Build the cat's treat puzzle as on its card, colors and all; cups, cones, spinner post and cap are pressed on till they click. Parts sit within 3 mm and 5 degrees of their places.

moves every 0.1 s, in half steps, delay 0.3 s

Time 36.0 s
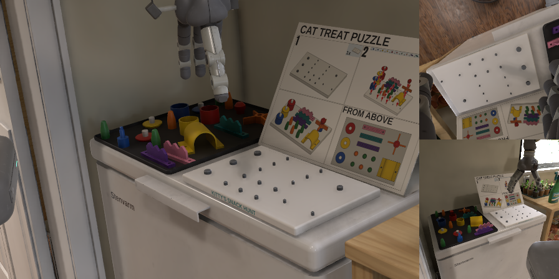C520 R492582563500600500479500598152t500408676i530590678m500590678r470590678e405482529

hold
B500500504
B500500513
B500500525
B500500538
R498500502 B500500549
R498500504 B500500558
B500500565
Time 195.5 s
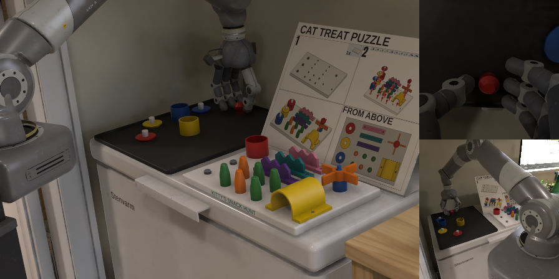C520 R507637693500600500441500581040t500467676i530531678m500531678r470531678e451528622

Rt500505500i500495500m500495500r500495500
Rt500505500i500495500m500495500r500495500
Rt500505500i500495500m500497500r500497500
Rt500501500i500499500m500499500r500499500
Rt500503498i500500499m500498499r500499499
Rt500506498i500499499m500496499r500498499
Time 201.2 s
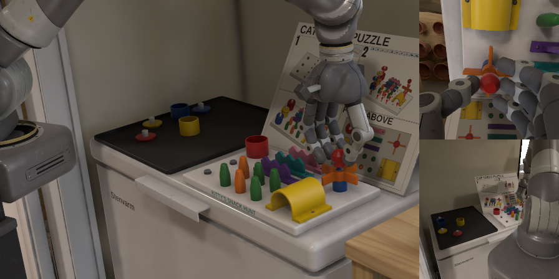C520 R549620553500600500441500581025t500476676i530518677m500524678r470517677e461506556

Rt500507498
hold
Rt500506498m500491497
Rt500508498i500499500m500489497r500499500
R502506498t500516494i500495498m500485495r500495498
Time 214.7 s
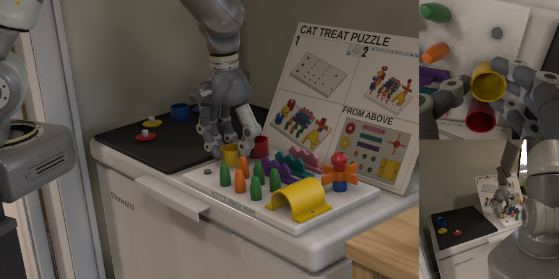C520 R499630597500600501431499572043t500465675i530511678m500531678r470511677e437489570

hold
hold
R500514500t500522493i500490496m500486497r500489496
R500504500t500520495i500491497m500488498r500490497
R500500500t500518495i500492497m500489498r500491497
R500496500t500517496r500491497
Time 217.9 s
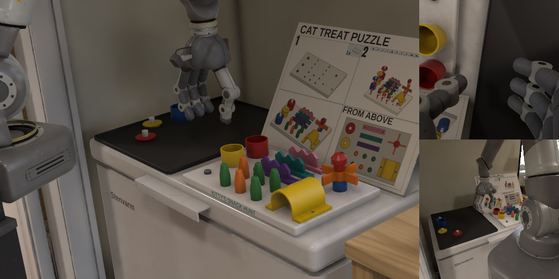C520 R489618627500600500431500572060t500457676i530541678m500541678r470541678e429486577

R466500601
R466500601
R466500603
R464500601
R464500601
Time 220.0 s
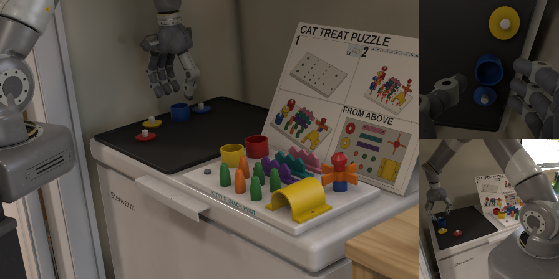C520 R467624693500600500431500572060t500457676i530541678m500541678r470541678e434505613

R500526500
R500512500
hold
hold
Rt500505499i500496500m500496500r500496500
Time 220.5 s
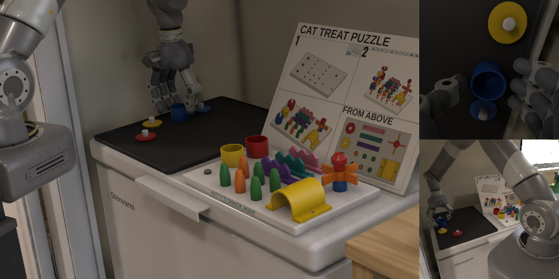C520 R466634693500600500431500572060t500457676i530541678m500541678r470541678e436509617

R500500500t500506499i500495500m500495500r500495500
Ri500495500m500495500
Rt500505500i500495500m500495500r500495500
Rt500504500i500495500m500495500r500495500
Rt500504500i500495500m500495500r500495500
Rt500499500i500495500m500499500r500495500
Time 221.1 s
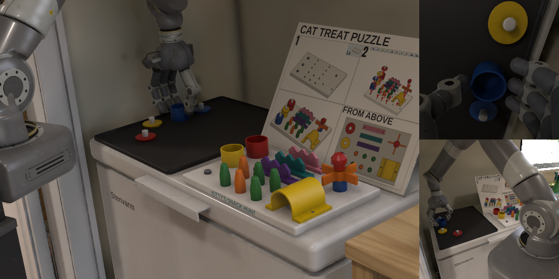C520 R466634693500600500431500572051t500462675i530536678m500536678r470536678e436509617

Rt500499500i500495500r500495500
Ri500495500r500495500
Ri500495500r500495500
Ri500495500r500496500
Ri500495500r500496500
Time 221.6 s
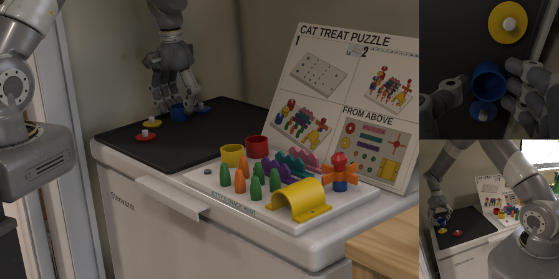C520 R466634693500600500431500572047t500463676i530529678m500534678r470529678e436509617

Ri500495500r500496500
Ri500495500r500496500
Ri500495500r500496500
Ri500495500r500496500
Ri500495500r500496500
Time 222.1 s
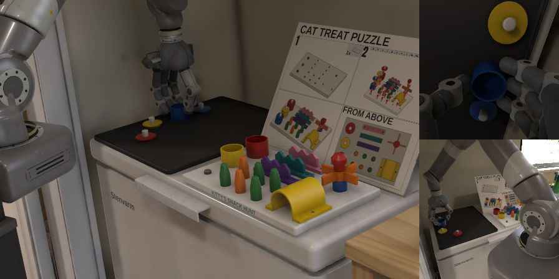C520 R466634693500600500431500572048t500463676i530522678m500534678r470523678e436509617

Ri500495500r500496500
Ri500495500r500496500
Ri500494500r500496500
Ri500494500r500495500
Ri500494499r500495500
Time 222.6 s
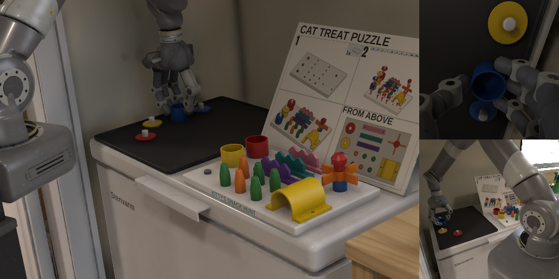C520 R466634693500600500431500572048t500463676i530515678m500534678r470517678e436509617

Ri500495499r500495500
Rt500501500r500494500
Rt500501500r500494499
Rt500506499i500496498m500497499r500497498
Rt500512498i500494497m500494499r500495497
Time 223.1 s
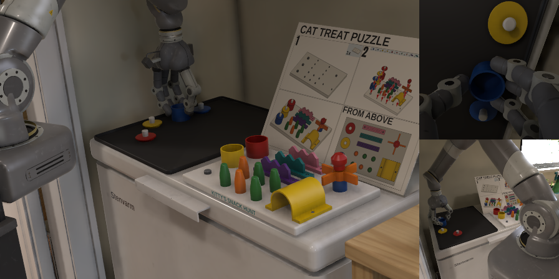C520 R466634693500600500431500572049t500461676i530510679m500534678r470513679e436509617

Rt500514497i500492497m500493499r500494497
Ri500493497m500495499
Rt500514497i500492497m500495499r500492497
hold
Rm500494499r500491497
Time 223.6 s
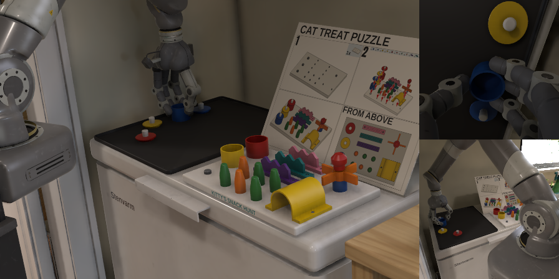C520 R466634693500600500431500572044t500463676i530508678m500531678r470512678e436509617

hold
R500498500t500517495i500490496m500492498r500490496
R500484498t500524492i500487494m500489497r500486494
R501466490t500525492i500486494m500488497
R500456466t500525492r500485493
R501456442m500487496
R503468420
R503484404
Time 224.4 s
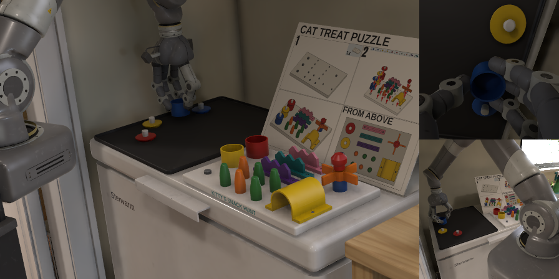C520 R467629691500600500431500572043t500464675i530508678m500530678r470511678e435507615

R504494400
R504498398
R504500398
R506500398
R508500400
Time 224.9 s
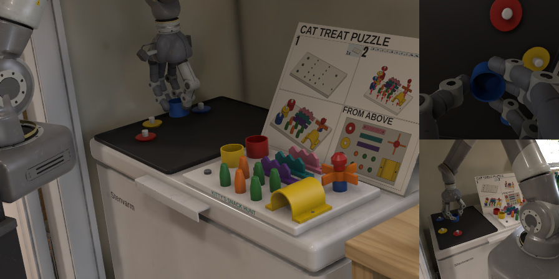C520 R467623667500600501431500572043t500464675i530507678m500530678r470511678e431495599

R512500401
R516500399
R518498399
R521498402
R525500402
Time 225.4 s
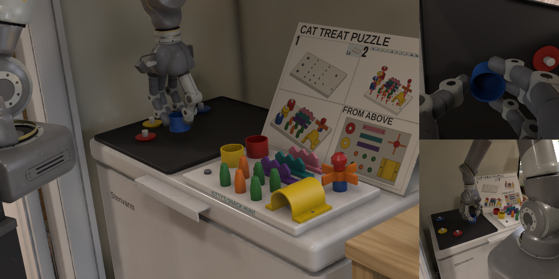C520 R469624639500600501431500572043t500464675i530507678m500530678r470511678e425487584

R527502403
R531500403
R535500405
R535500407
R532504415
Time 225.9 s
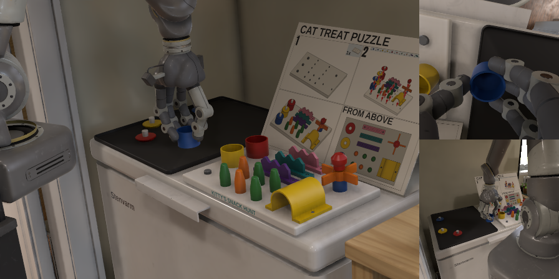C520 R476624612500600501431499572043t500464675i530507678m500530678r470511678e421483573

R526508429
R518512450
R509514471
R503510488
hold
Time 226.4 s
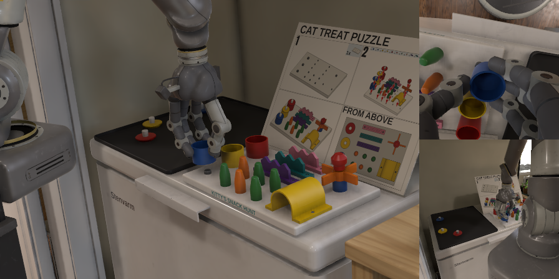C520 R484625589500600501431499572043t500464675i530507678m500530678r470511678e422482567

R500500500
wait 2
R500502500
R500506498
R498510498
R498510500
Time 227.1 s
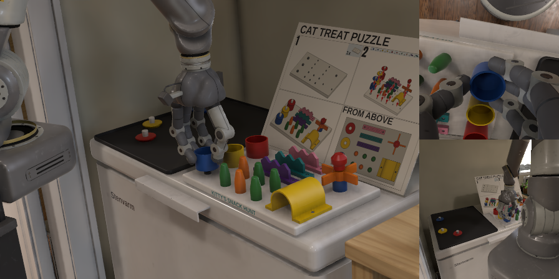C520 R485627587500600500431500572043t500464675i530507678m500530678r470511678e424483566

R500508500
R502510500
R502512500
R500514500
R500518500
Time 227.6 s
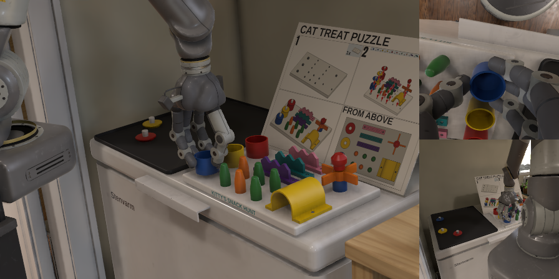C520 R485629587500600500431500572043t500464675i530507678m500530678r470511678e425484566

R500522500
R500524500
hold
R500524500
hold
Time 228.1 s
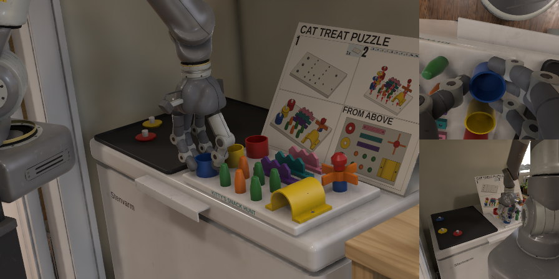C520 R485631587500600500431500572043t500464675i530507678m500530677r470510678e427484567

hold
R500512500t500522494i500489496m500490499r500489496
R500502500t500520495i500490496m500491499
R500500500t500518496m500491499r500490497
R500496500t500517496i500491496m500491498
Rt500517496m500492498r500490496
Rt500516496r500491496
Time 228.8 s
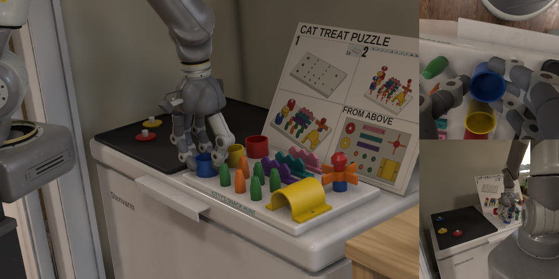C520 R485630587500600500431500572043t500464675i530507678m500530677r470511678e426484567

hold
Rm500493498
Rt500512497i500494497m500495499r500493497
R502500500t500504499i500498499m500498500r500498499
Rt500499500i500501500m500501500r500501500
R500500500t500498500i500502500m500502500r500502500
Rt500497500i500503500m500503500r500503500
Rt500496500i500504500m500504500r500504500
Rt500488500i500521499m500511500r500521499
Rt500491500i500532499m500509500r500523499
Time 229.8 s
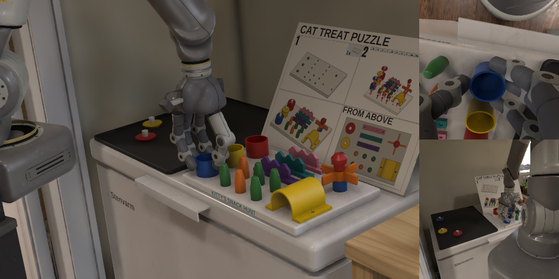C520 R485630587500600500431500572048t500461675i530509678m500533678r470512678e426484567

Rt500496500i500530499m500504500r500526499
Rt500502500i500516500m500498500r500513500
R500488500t500505500i500503500r500505500
R500470504t500501500i500500501m500499500
R492454521t500508501i500491501m500492501r500490501
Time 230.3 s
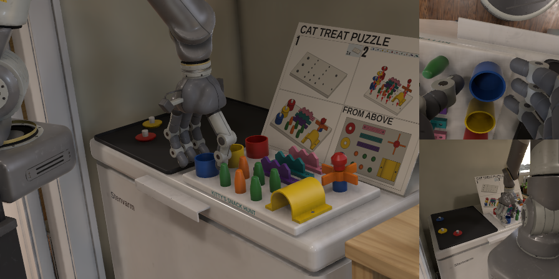C520 R485630587500600500431500572065t500453675i530539677m500542678r470538677e426484567

R481444546t500512500i500489500m500488500r500489500
R472454571t500512500i500488500m500488500r500489500
R466476589t500512500i500488500m500489500r500489500
R464492599t500511500i500496500m500495500r500495500
R464498603t500505500i500495500m500495500r500495500
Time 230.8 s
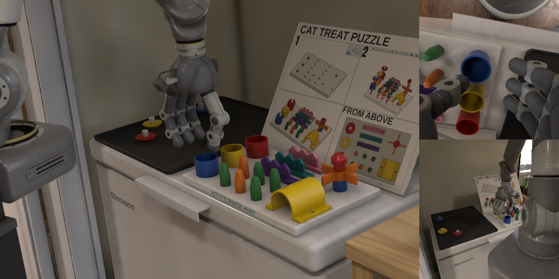C520 R483619594500600500431500572046t500462676i530533678m500532678r470531678e418481566

R460500600t500505500
R460500600t500502499m500497499
R460500600t500501500m500499500
R460500602t500503500i500499500m500498500r500499500
R460502600t500507498i500497499m500496499r500497499
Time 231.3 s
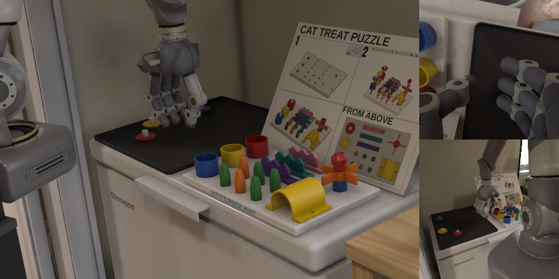C520 R472618621500600499431500572026t500473676i530524678m500523678r470523678e416482573

R462500600t500501500i500499500m500501500r500500501
R462500600r500501500
R460500600
R460502600i500501500
R462502600
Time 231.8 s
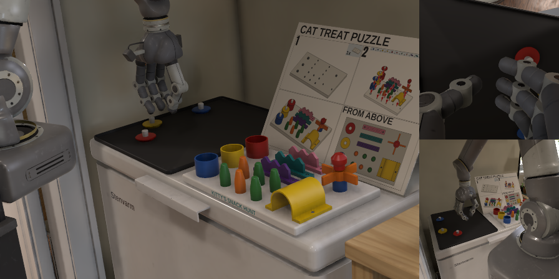C520 R461618649500600499431500572020t500478675i530522678m500521678r470522678e421485583

R465504593
R468510583
R477516560
R486522535
R494516513
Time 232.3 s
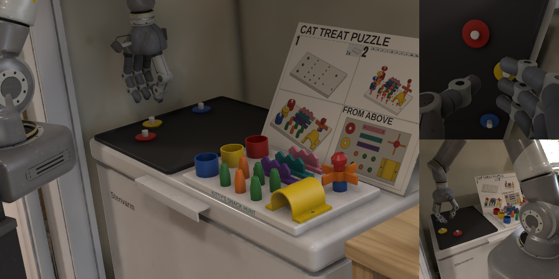C520 R452618673500600499431500572023t500476675i530523678m500523678r470523678e425491598

hold
hold
hold
hold
hold
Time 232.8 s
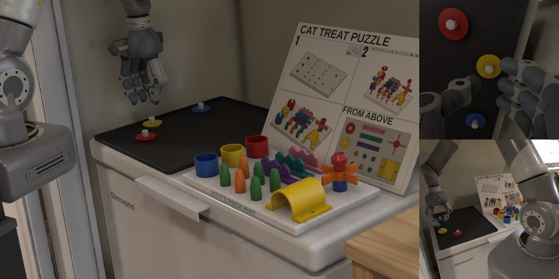C520 R448622683500600500431500572023t500476675i530523678m500523678r470523678e426496605

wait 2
R502516500
R502532502
R500548502
R500554502
R500546500
R500530500
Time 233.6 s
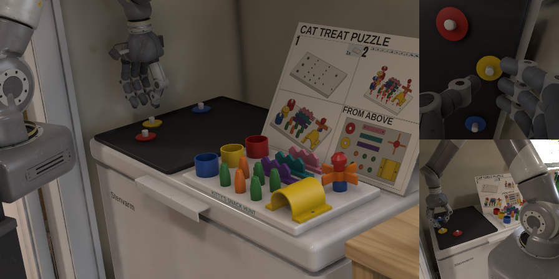C520 R449626683500600500431500572023t500476675i530523678m500523678r470523678e427497607

R500514498
hold
hold
R500500500t500503500i500497500m500496500r500497500
Rt500504500i500496500r500496500
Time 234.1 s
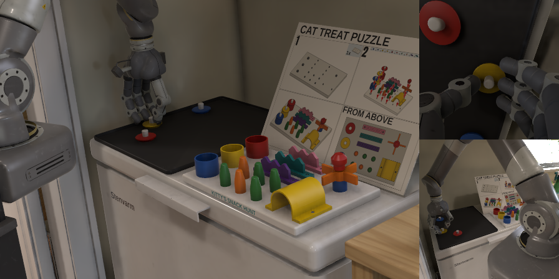C520 R448636683500600500431500572023t500476675i530523678m500523678r470523678e430501611

Ri500496500m500495500r500496500
Rt500504500i500496500m500495500r500496500
Rt500499500i500496500m500495500r500496500
Ri500496500m500501500r500496500
Rt500502500i500500499m500499500r500499500
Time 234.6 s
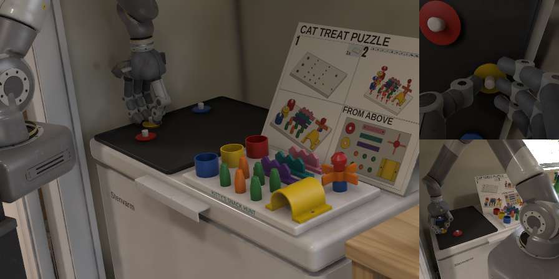C520 R449636683500600500431500572016t500479676i530519678m500519678r470519678e430501611

Rt500506499i500500499m500498499
Rt500508498i500499499m500496499r500499499
hold
Rt500506498i500498500m500495498r500498499
Ri500498500m500494498
hold
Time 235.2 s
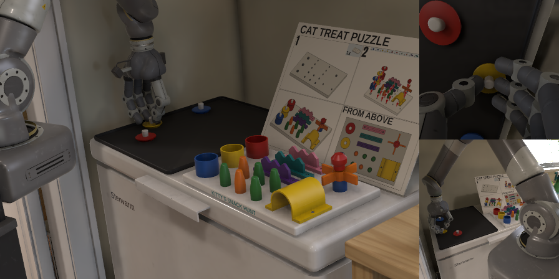C520 R449636683500600500431500572012t500482675i530516677m500517678r470516678e430501611

R500496500r500499500
R500482500
R502462496r500499500
R510438485
R518426468
R533436443500502500500
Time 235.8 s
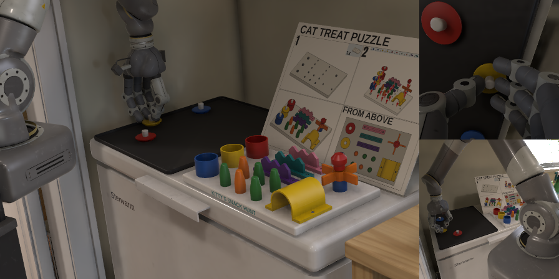C520 R448633683500600500431500572011t500483675i530513677m500517678r470514677e429500610

R547456423498504500500
R555478410498506502500
R555494408
R555500406500504500500
R555500406498504500500
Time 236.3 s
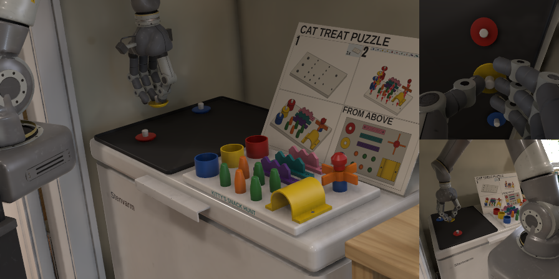C520 R457618668500600500432500574011t500483675i530513677m500517678r470513677e425491597

R555500408498504500500
R557500408498504500500
R557500406498504500500
R555498406500504500500
R555500406500504500500
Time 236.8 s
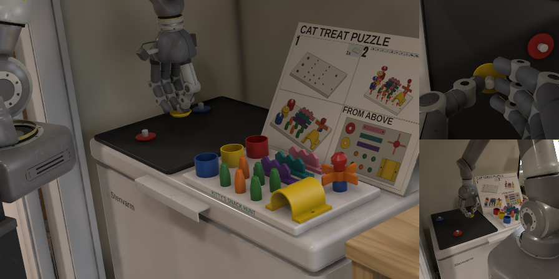C520 R472618643500600500435500576011t500483675i530513677m500517678r470513677e424486584

R555500406498504500500
R555500408498504500500
R555500410500504500500
R552504415500504500500
R545508425498504498500
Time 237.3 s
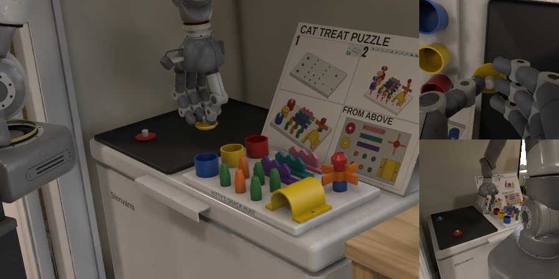C520 R488618616500600500438500578011t500483675i530513677m500517678r470513677e425485575

R530512447
R518514470498502500500
R508510487
hold
hold
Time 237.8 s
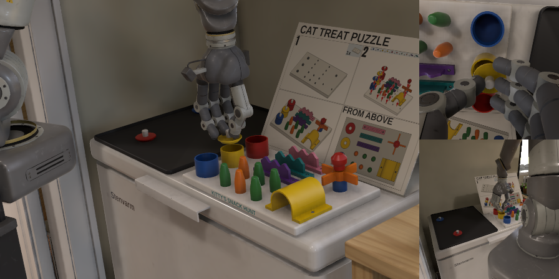C520 R499620597500600500440500580011t500483675i530513677m500517678r470513677e429485569

hold
hold
hold
R500506500
R500510502
R500512502
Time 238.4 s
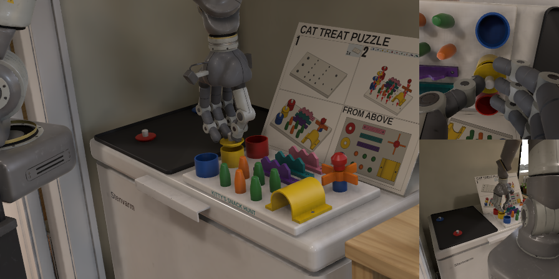C520 R500620596500600500441500581011t500483675i530513677m500517678r470513677e431486569

R500508500
R500508500
R500508500
R500508500
R500506500
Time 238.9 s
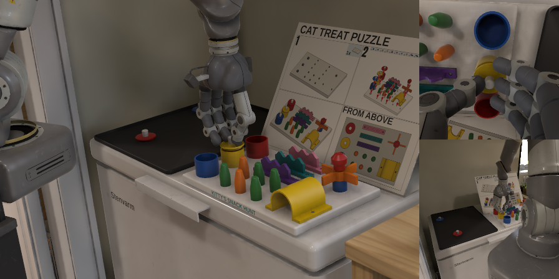C520 R500623596500600500441500581011t500483675i530513677m500517678r470513677e432487569

R500504500
R500504500
hold
hold
Rt500503499m500497499
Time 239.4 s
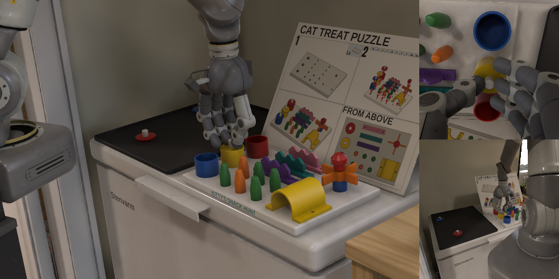C520 R500624596500600500441500581011t500483675i530513677m500517678r470513677e433487570

Rt500499500m500499500
Rt500498500i500502500m500502500r500502500
Rt500497500i500503500m500503500r500503500
Rt500496500i500505500m500504500r500505500
hold
Ri500502500m500504501r500502500
Rt500496501m500504501
Rm500504501
Rm500504501
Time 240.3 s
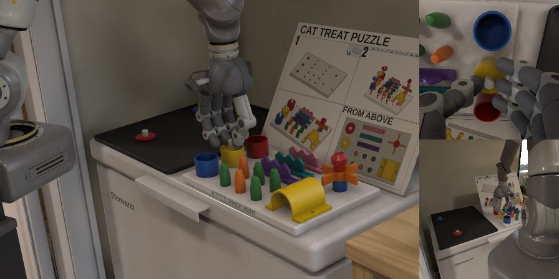C520 R500624596500600500441500581015t500480675i530518677m500519677r470517677e433487570

Rt500497501m500504501
hold
Rm500504501
R500494504t500501500
R499478512m500504502
R494468534500498500500t500500499i500502501m500501501r500502501
R487470563t500499500i500503501m500499500r500504501
R484480589500496500500i500504501m500498499
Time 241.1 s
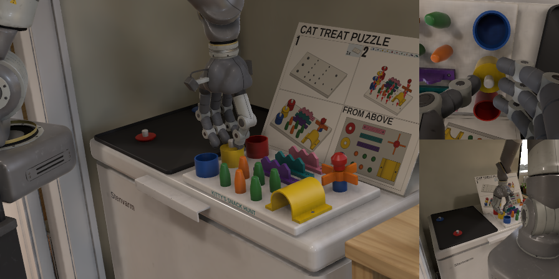C520 R500623597500600500441500581023t500477675i530518677m500524678r470518677e433487570

R482490603
R480498606500496500500t500499501
R481500609500496500500
R479500608500496500500r500501500
R479500608502496500500
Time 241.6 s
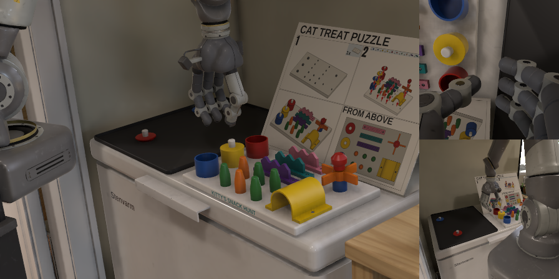C520 R496618618500600500439500579023t500476675i530522678m500523678r470521678e431487575

R479500608502496500500
R481500609
R479500608500496500500
R480500606502494500500
R482500607502496498500
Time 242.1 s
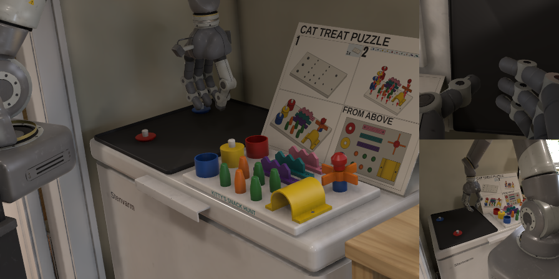C520 R490618648500600499436500577024t500476676i530522678m500523678r470522678e435492587

R482500607502496498500
R479502608
R480502606500496500500
R480504600500496500500
R483508595502496498500
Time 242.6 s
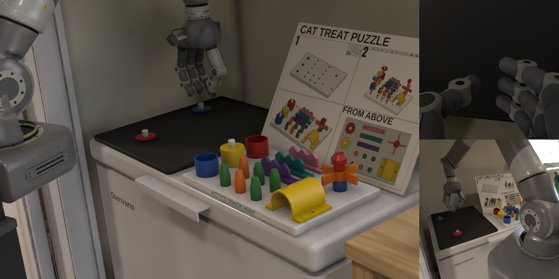C520 R485618678500600500433500574024t500476676i530522678m500523678r470522678e438501603

R488514571
R493520543502498500500
R498518520
hold
R500500500
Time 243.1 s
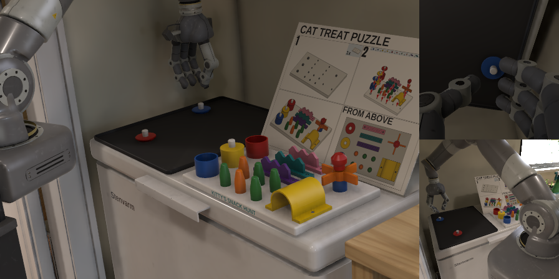C520 R480620702500600499431501572024t500476676i530522678m500523678r470522678e440514619

hold
hold
R500516502
R500532502
R502548502
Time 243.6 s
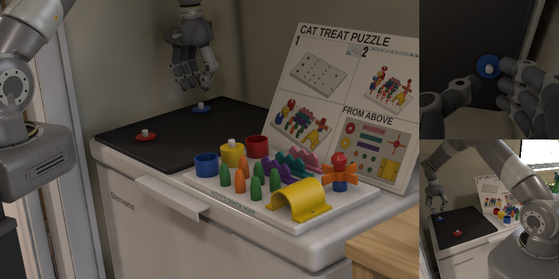C520 R480622704500600500431500572024t500476676i530522678m500523678r470522678e440516621

R502554500
R500546500
R500532500
R500516500
hold
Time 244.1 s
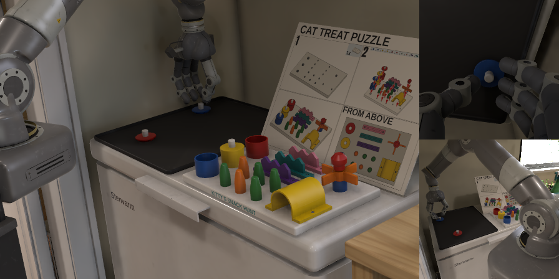C520 R480633704500600500431500572024t500476676i530522678m500523678r470522678e442520623

hold
Rt500505499i500497500m500496500r500497500
Rt500506499i500496500r500496500
Rt500505500i500496500m500495500
Rt500499500i500496500m500495500r500496500
Ri500496500m500501500r500496500
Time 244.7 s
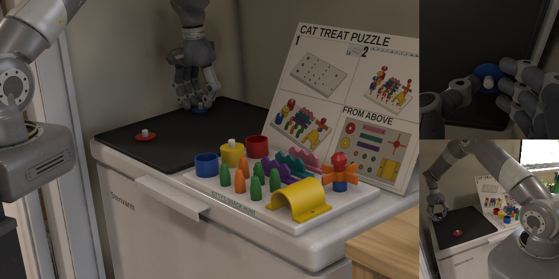C520 R480636704500600500431500572022t500476676i530522678m500522678r470522678e443522624

Ri500496500m500501500r500496500
Rt500504499i500501500m500499499r500501500
Rt500507498i500500499m500497499r500500499
Rt500507498m500496499
Rm500497500
